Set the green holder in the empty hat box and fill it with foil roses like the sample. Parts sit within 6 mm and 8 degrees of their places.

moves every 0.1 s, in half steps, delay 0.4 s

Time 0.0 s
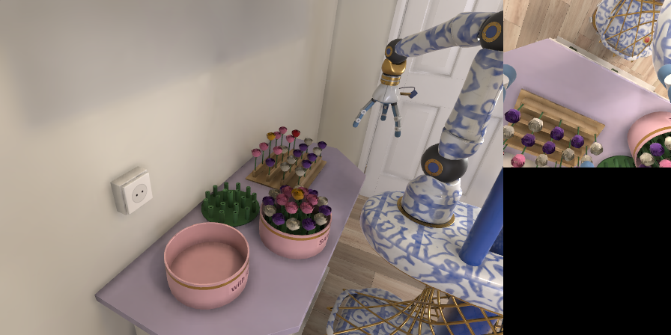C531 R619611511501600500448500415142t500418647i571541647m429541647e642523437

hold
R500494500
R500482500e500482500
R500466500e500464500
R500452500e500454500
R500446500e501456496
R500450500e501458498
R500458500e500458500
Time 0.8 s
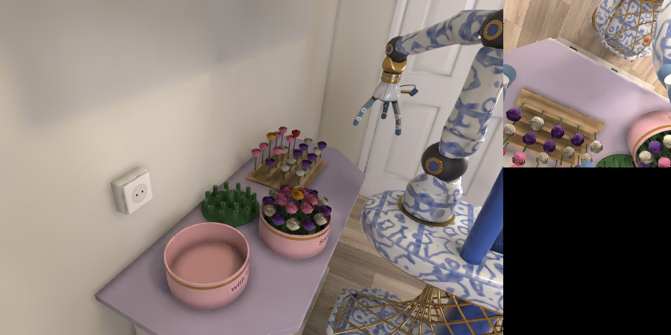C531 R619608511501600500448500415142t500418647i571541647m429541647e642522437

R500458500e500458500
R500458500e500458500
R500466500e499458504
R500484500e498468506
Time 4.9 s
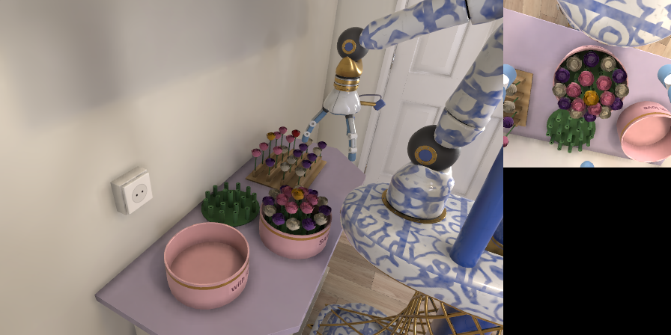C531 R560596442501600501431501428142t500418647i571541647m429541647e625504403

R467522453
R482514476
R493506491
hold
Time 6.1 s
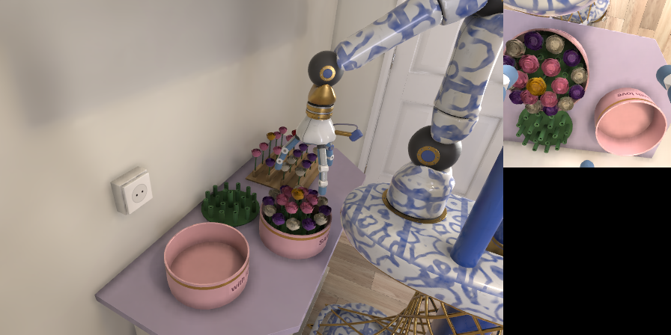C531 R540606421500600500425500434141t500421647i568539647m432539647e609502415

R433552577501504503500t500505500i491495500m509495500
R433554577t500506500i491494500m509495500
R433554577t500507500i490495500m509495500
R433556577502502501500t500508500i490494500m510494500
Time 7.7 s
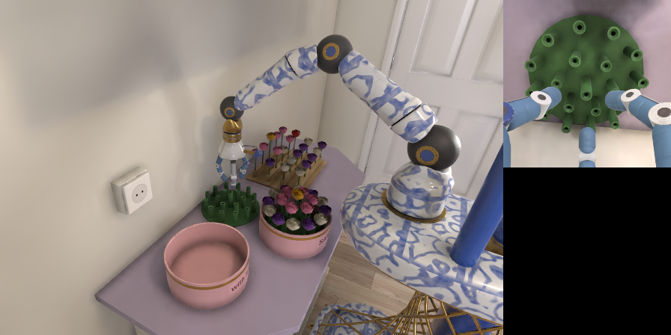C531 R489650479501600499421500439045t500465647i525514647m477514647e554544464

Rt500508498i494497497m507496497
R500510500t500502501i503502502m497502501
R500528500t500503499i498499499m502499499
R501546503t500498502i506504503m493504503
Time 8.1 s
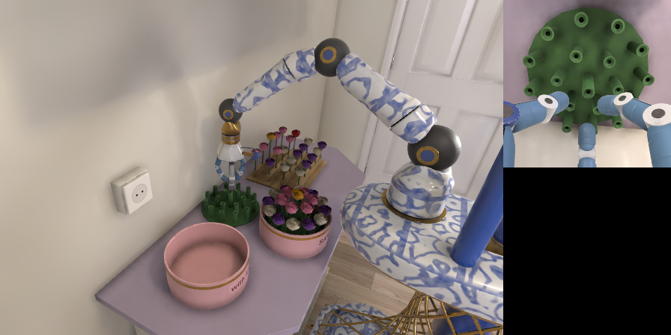C531 R488652480500600500421500439029t500472645i517510644m483510644e554545464

R501554503
R502552501
R500542500
R500530500
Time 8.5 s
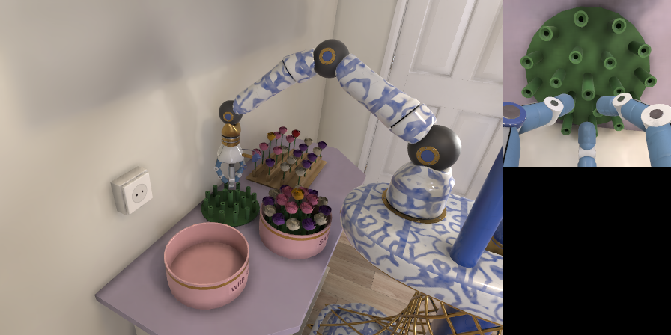C531 R488653480500600500421500439025t500477645i517510645m484509645e553546464

R500518500i501500500
R500506500
hold
hold
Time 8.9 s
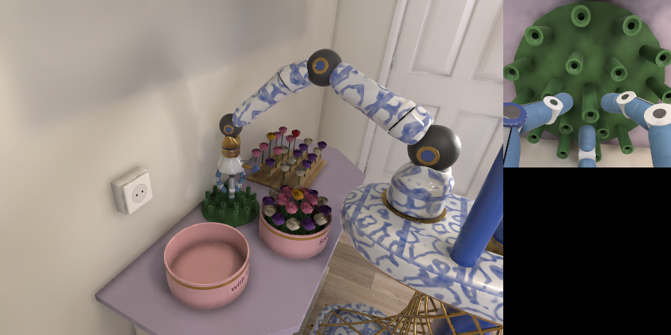C531 R488665480500600500421500439033t500475647i521512647m479512647e550552465

Rt500504500i497498500m503498500
Rt500505500i496497500m505497500
Rt500505500i496497500
Rt500505500i495497500m505497500
Rt500505500i495498500m505497500
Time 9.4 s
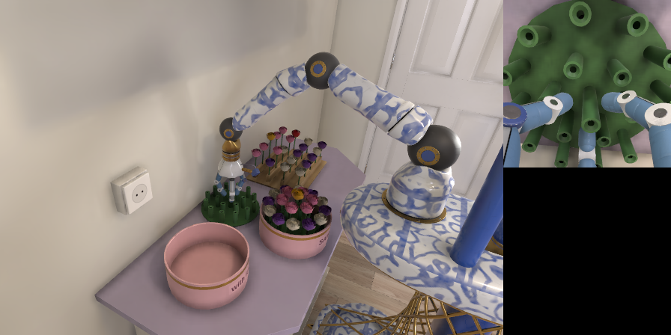C531 R488667480500600500421500439034t500475647i522513647m479512647e550554465

Rt500505500i495498500m505497500
Rt500505500i495497500m505497500
R500500500t500505500i500500499m505497500
Rt500505500m503498500
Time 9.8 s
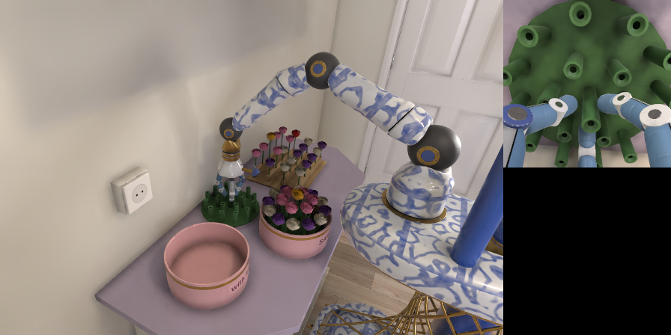C531 R488667480500600500421500439023t500481647i518510647m483510647e550554465

Rt500501500i497499499m503499499
Rt500506496i488494495m510495494
Rt500510494i483490492m515492491
Rm515492491
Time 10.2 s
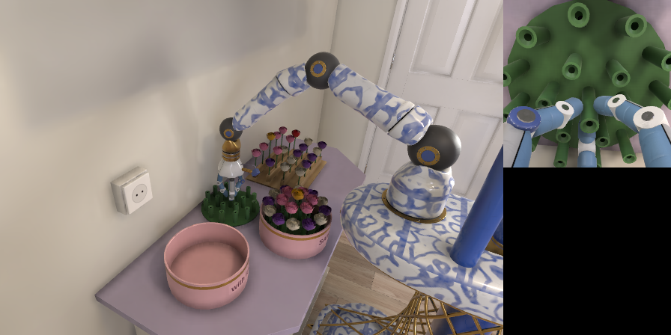C531 R488667480500600500421500439013t500487647i514508647m488507647e550554465

Rt500510495
Rm515493491
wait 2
R500482500
R500462500
R500430500t500511494i485491491m516492490
R501404498t500512493i482491490m517491489
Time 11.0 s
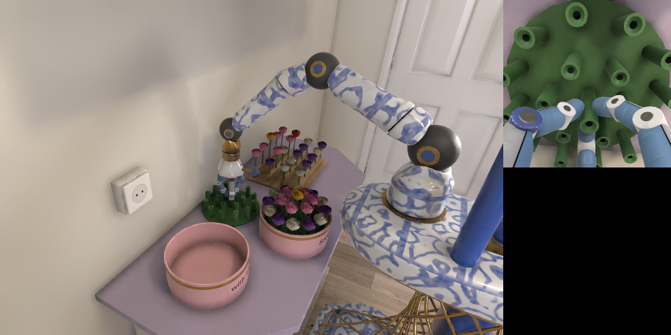C531 R488667480500600500421500439010t500488646i513507646m489505647e550554465

R499394487t500514492i480490488m518489488
R497400471i479490488
R491416442
R486432417498498499500
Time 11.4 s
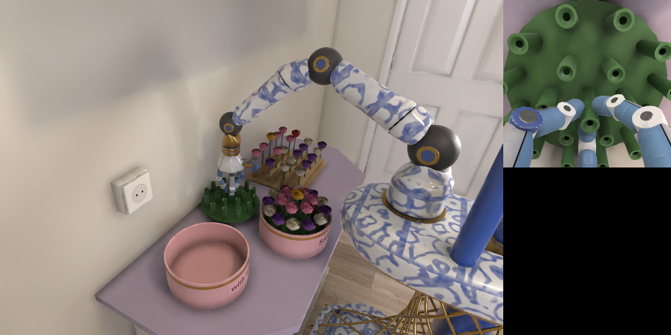C531 R488660480500600500421500439010t500488646i514506647m490506647e552549465

R485452397499494497500
R484466393501494498500
R485478391500496500500
R484484388500496500500
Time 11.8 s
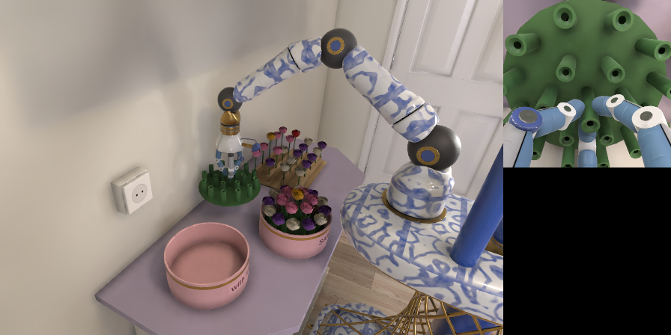C531 R487640474499600500421500439009t500489646i513506647m490506646e556537459

R485492386498494499500
R485498386498494499500
R484502388
R484508388500496500500
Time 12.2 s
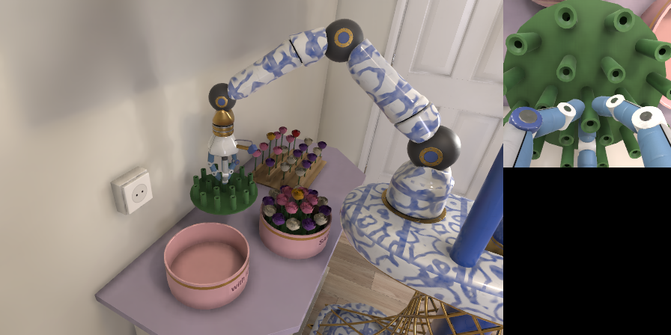C531 R484632452500600501423500436009t500489646i513507647m490506647e555532449

R485516391500494500500
R485522397499494502500
R490528423i479491488
R493528448
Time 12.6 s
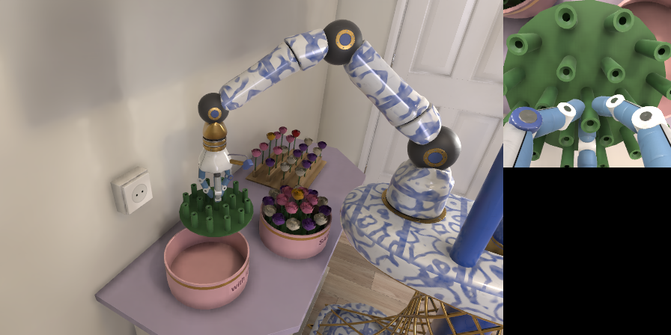C531 R480632428500600500426500433009t500489646i513507647m490506647e551532438

R497520475
hold
hold
hold
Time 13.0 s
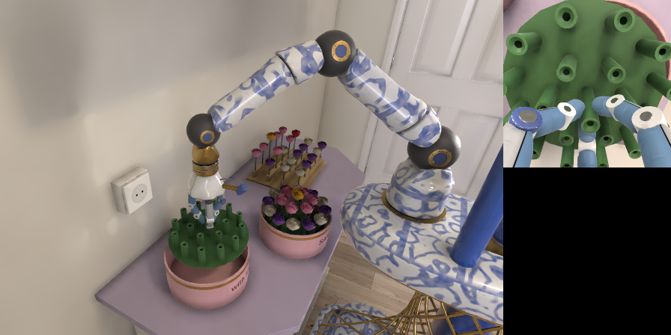C531 R476637408500600501428500431009t500489646i513507647m490506647e545536428

hold
hold
R501506503494508500500
R502516505488514502500
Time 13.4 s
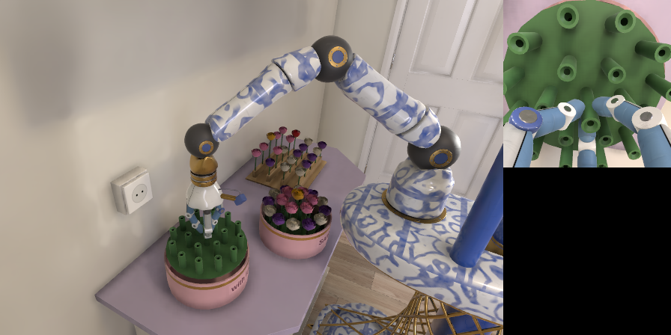C531 R476640405500600500428500431009t500489646i513507647m490506647e543538426

R500524504491510501500
R501524503e493514512
R500528500e491516507
R502534501e488518502
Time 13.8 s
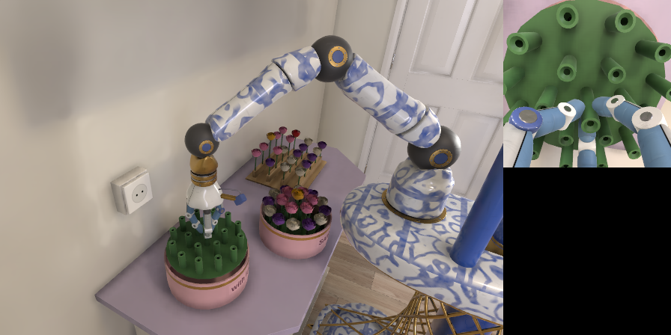C531 R476640405500600499426499432009t500489646i513507647m490506647e543538427

R502546501e486524499
R502554501
R500552500
R502540501
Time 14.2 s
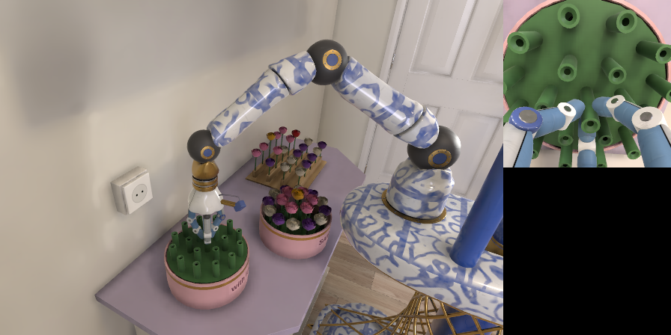C531 R476646405499600495423496436009t500489646i513507647m490506647e542541430

R503522503t500512494i479489487m519488487
R502506501
hold
hold
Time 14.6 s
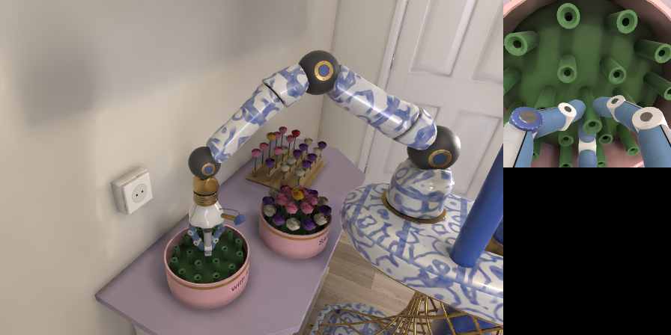C531 R476657405499600495424496436009t500490645i513508647m489506647e538547429

hold
hold
hold
R499496502
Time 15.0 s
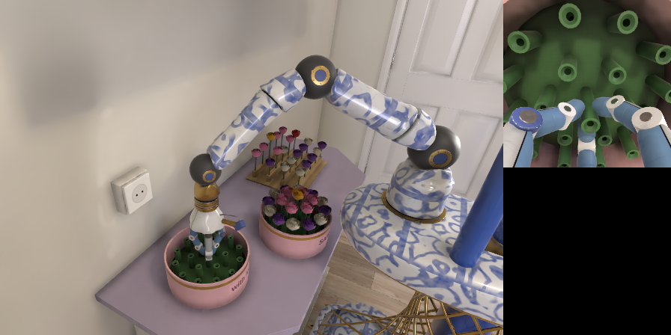C531 R476660405499600495423496436009t500489646i512507647m489506647e538549429

hold
R502496501
hold
hold
